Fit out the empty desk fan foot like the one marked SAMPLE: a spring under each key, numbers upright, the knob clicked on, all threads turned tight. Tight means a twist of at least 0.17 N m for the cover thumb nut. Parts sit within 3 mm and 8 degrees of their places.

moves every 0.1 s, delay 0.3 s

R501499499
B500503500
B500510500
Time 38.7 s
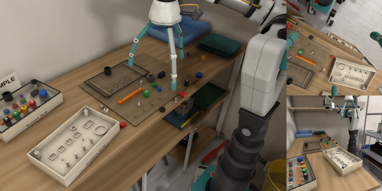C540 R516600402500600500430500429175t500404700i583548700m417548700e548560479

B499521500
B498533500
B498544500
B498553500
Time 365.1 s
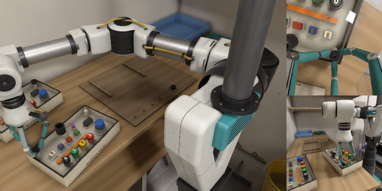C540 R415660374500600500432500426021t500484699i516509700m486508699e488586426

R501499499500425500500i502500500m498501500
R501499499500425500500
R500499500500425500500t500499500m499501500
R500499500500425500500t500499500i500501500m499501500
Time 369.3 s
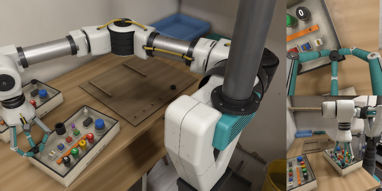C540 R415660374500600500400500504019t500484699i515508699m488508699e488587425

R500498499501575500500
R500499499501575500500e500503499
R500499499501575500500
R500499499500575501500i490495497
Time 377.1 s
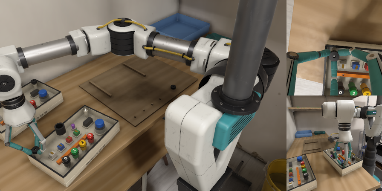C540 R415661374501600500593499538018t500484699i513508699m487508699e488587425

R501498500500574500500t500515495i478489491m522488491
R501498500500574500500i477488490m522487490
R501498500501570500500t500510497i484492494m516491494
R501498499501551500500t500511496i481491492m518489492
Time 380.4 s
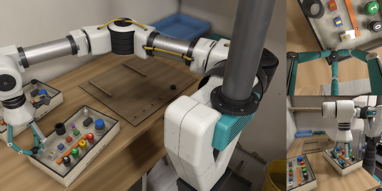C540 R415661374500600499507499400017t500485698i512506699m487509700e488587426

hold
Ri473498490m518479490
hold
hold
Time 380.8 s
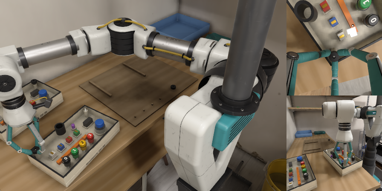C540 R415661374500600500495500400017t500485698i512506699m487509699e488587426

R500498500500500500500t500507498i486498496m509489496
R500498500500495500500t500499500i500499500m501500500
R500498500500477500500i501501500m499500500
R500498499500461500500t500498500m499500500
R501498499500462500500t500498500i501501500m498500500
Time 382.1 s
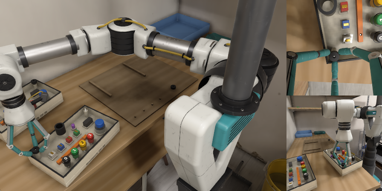C540 R415660374500600500533500406025t500482699i516508699m483511699e488587426

hold
R500501499t500499500
hold
hold
hold
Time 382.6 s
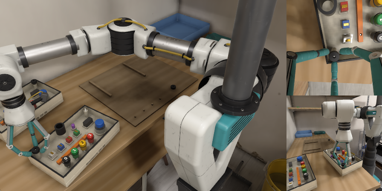C540 R415660374500600500533500406029t500480700i518510700m482511699e488587426

R499499498
R498499497
Rm500499500
R499499498
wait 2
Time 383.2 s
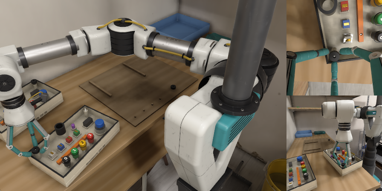C540 R415660374500600500533500406029t500479699i518510700m482511699e487587425

Rt500505500i495497500m504498500
hold
Rt500505500i495497500m504498500
Rt500505500i499500499m504498500
R500499499t500500499m504498500
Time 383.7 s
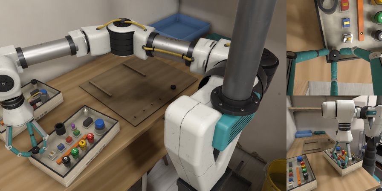C540 R414660374500600500533500406024t500482699i516509700m484509699e487587425

Rt500499500m501500500
Rt500507498i489493497m507495497
Rt500514496i483490494m514492494
Rt500512496
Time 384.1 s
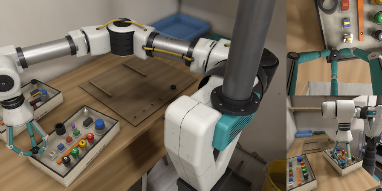C540 R414660374500600500533500406021t500483700i516510700m487508700e487587425

Rt500513496i482489494m515492494
Rt500513496i482489493m516492494
hold
Ri481488492
Rt500514495m517492493
R500499499500501500500i480487492
R500499499500507500500t500515495m518492493
R500499499500514500500i479487491
R501498499500520500500i478487491m519491493
R501498499500522500500m518490492
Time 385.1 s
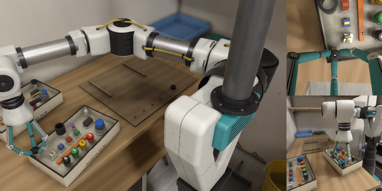C540 R414661374500600500532500405017t500486699i515509700m489507699e487587425

R501499499500516500500t500516494i476488490
Rt500517494i473488489m519487491
Ri473490489
Ri472490489m517486492
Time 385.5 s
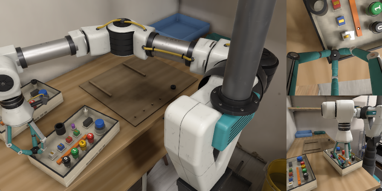C540 R414660374500600500511500401017t500486699i516507700m491508699e487587425

R501498499500501500500t500517494
hold
Ri471491489
R501499499500504501500
R501499499501510501500
R501498499501517500500i470492489m516485492
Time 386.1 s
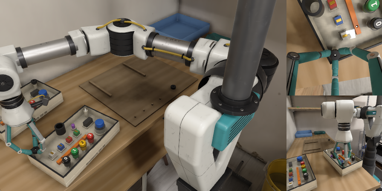C540 R414660374500600500508499400017t500486699i517507700m491508699e487587425

R501498499500521500500
R501499499500519500500
Ri469493488m515484492
hold
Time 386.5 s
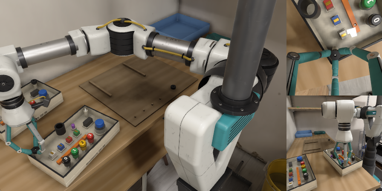C540 R414660374500600500494500400017t500486699i517507700m491508699e487587425

Ri469494488
hold
hold
Rt501517494i468495488m514483492e500507500
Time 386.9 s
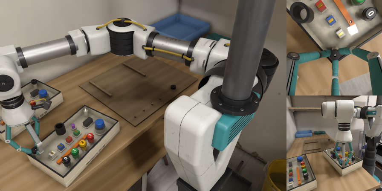C540 R414661374500600500484500401017t500486699i517507700m491508699e487587425

Re500516499
Re500524499
Re500526498
Rt501517494i468496488
hold
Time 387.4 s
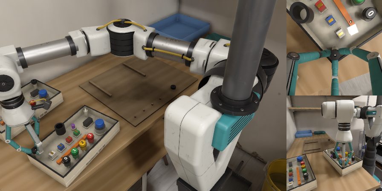C540 R414660374500600500484500401017t500486699i516508700m490507699e488590425

hold
hold
Rt501514495i473494490m513487494
Rt500506498i488498497m505494498
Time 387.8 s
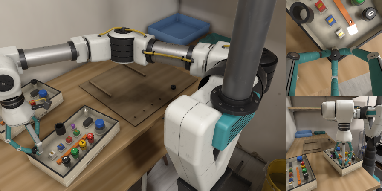C540 R414661374500600500484500401017t500486699i516508700m490507699e488594425

Rt500499500i500501500m499500500
Rt500499500i501501500m499500500
Rt500499500i501502500m499501500
R501499499t500499500i501502500m498501500
Rt500496500i503502500m496502500
Rt500494500i503502500m493503500
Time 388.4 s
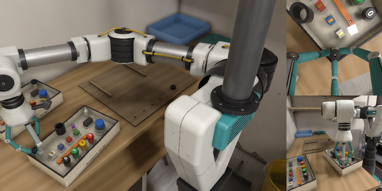C540 R414660374500600500484500401021t500483699i518509700m488508699e487594425

Rt500494500i501501499
Rt500498500
R500498499m498501500
R502491500500499500500
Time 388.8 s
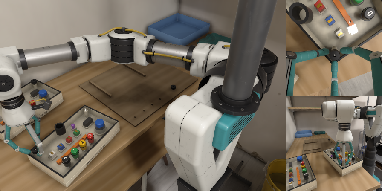C540 R414660374500600500484500401032t500477699i521511700m482511699e487594425

R504481502500497500500
R514475511500493500500
R527475521500488500500
R540479532500483500500e527499545
R549484540500480500500
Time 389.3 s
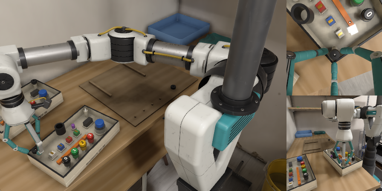C540 R415657374500600500485500401033t500477699i520511699m480512699e488592426

R554488544500477499500
R556491546500476499500
R556493546500474499500
R556495546500473499500e552497550
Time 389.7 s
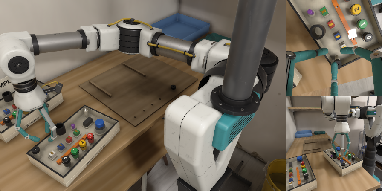C540 R427651384499600500503500400033t500477699i520511699m480512699e498592442

R556496546500472499500e555489547
R556497545500472499500e558488544
R556498545500471499500
R556498545500470499500
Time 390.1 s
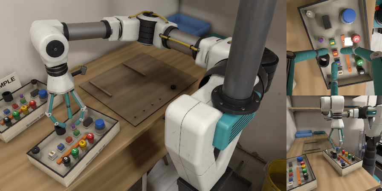C540 R445649399499600500531500405033t500477699i520511699m480512699e515591458

R556499545500469499500
R555500545501469499500
R555501545501469499500
R555501545501469499500
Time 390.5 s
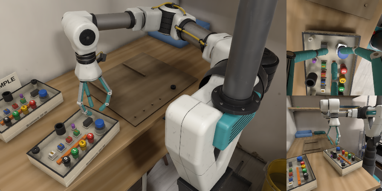C540 R463649414499600499560500420033t500477699i520511699m480512699e535589470

R556502545500469499500
R556502545500468499500
R556503545500469500500
R555503545500469500500
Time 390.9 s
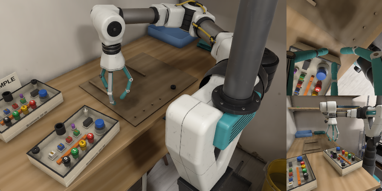C540 R481649428499600500583500445033t500477699i520511699m480512699e558591476

R555505545500470500500
R555505545501471499500e577497491
R555506544501472499500
R555507544501472499500
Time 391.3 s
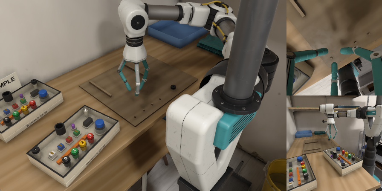C540 R499650443499600499597501476033t500477699i520511699m480512699e583592477

R555509544500474500500
R554511544500475500500
R550513541500477500500
R544515536501478500500
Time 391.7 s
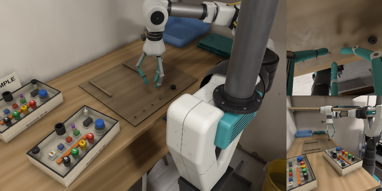C540 R517653457500600500600500507033t500477699i520511699m480512699e606591472

R533518527501481500500
R523521518501485500500
R512517509500490499500
hold
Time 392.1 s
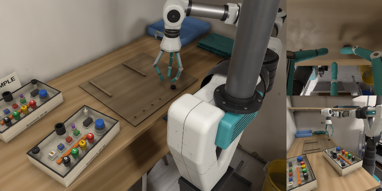C540 R533658470500600499595501532033t500477699i520511699m480512699e623591464

hold
hold
R500499498501500500500
hold
